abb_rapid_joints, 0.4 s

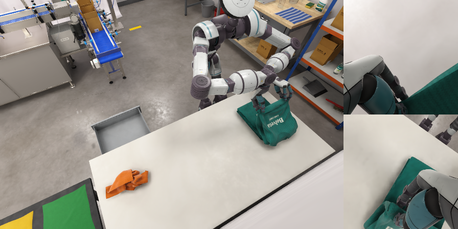R joints 112 37 -94 119 75 -85 -97, 655 -65 1014, 76 -1 -65, -65 1 -76, 5, tips 22 48 152, 32 72 154, 6 74 154. L joints 63 56 -68 136 -29 -74 85, 658 157 1017, 76 1 -65, -65 0 -76, 3, tips 17 -37 153, 31 -60 154, 3 -61 154. Torso joints 478. Base. Camera 1113 -943 2094, -54 23 -81, 44 89 -5
T_ROB_R: MoveAbsJ [112.2,37.3,-93.6,118.7,74.9,-85.1,-96.8], vmax, fine, tool0;
T_ROB_R: g_MoveTo 4.5;
T_ROB_R: Set_thumb [22.1,48.3,152.1];
T_ROB_R: Set_index [31.5,72.2,154.4];
T_ROB_R: Set_middle [5.7,74.2,153.8];
T_ROB_L: MoveAbsJ [63.4,56.3,-68.4,136.1,-28.5,-74.3,85.0], vmax, fine, tool0;
T_ROB_L: g_MoveTo 2.7;
T_ROB_L: Set_thumb [17.2,-37.1,153.0];
T_ROB_L: Set_index [30.7,-59.9,154.1];
T_ROB_L: Set_middle [3.2,-60.6,154.5];
Set_torso [477.9];
Set_base [0.0,0.0,0.0];

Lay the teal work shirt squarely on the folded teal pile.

T_ROB_R: MoveAbsJ [111.2,37.8,-94.4,121.1,72.6,-84.8,-95.1], vmax, fine, tool0;
T_ROB_R: g_MoveTo 0.0;
T_ROB_R: Set_thumb [25.4,79.7,137.5];
T_ROB_R: Set_index [29.2,49.1,144.3];
T_ROB_R: Set_middle [6.3,64.7,149.7];
T_ROB_L: MoveAbsJ [61.0,56.7,-69.0,136.8,-32.1,-74.7,86.2], vmax, fine, tool0;
T_ROB_L: g_MoveTo 0.0;
T_ROB_L: Set_thumb [26.0,-75.9,138.3];
T_ROB_L: Set_index [27.9,-37.6,143.0];
T_ROB_L: Set_middle [6.7,-48.2,147.4];
Set_base [0.0,-0.2,0.0];
